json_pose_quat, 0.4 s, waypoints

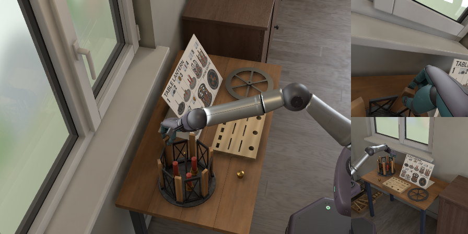R 825 52 193, 17 19 -97, 84 -55 4, 2, tips 15 33 124, 16 55 126, 6 45 62, -11 43 56, -22 42 50. Base. Camera 410 1055 1631, 22 -60 -77, -96 -28 -5
{"arm": {"position": [0.825, 0.052, 0.193], "rotation": [0.040, -0.871, -0.474, -0.122], "gripper": 0.002, "thumb": [0.015, 0.033, 0.124], "index": [0.016, 0.055, 0.126], "middle": [0.006, 0.045, 0.062], "ring": [-0.011, 0.043, 0.056], "little": [-0.022, 0.042, 0.050]}, "base": [0.000, 0.000, 0.000]}

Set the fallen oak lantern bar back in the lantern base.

{"arm": {"position": [0.824, 0.050, 0.178], "rotation": [0.040, -0.871, -0.474, -0.121], "gripper": 0.000, "thumb": [0.016, 0.047, 0.120], "index": [0.018, 0.043, 0.121], "ring": [-0.010, 0.043, 0.056], "little": [-0.021, 0.040, 0.052]}}
